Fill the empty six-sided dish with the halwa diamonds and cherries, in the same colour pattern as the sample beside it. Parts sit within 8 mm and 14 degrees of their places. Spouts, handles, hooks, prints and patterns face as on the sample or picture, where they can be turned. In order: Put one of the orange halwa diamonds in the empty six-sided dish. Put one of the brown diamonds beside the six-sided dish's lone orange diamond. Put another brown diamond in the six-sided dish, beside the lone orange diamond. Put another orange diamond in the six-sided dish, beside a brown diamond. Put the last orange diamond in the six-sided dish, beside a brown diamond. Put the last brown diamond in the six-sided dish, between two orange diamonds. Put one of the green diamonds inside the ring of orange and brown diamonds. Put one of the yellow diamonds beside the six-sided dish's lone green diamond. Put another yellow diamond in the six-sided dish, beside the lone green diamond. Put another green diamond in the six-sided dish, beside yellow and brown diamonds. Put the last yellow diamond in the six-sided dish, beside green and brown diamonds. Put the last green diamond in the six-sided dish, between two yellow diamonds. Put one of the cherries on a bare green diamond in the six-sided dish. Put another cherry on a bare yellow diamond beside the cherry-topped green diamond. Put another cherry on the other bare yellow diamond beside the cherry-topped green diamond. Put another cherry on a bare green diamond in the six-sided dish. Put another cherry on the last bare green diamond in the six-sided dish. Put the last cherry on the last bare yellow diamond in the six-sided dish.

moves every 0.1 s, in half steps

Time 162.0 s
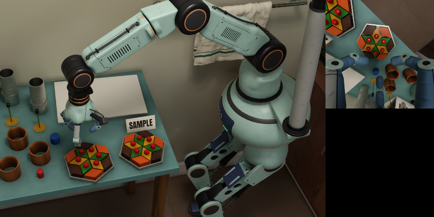C545 R456775491500600500411500455052t500466635i529517635m471517635e529683527

R502484500
hold
hold
hold
hold
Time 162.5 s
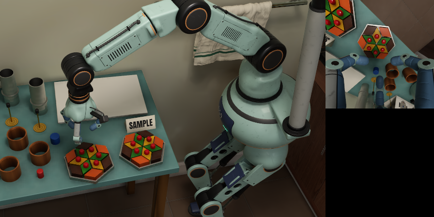C545 R456774491500600500411500455052t500466635i529517635m471517635e530683527

hold
hold
hold
hold
hold
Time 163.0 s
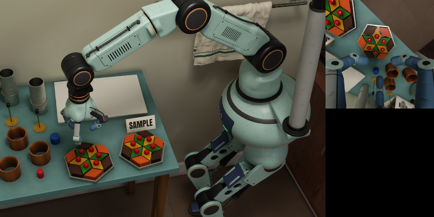C545 R456774491500600500411500455052t500466635i529517635m471517635e530683527

done
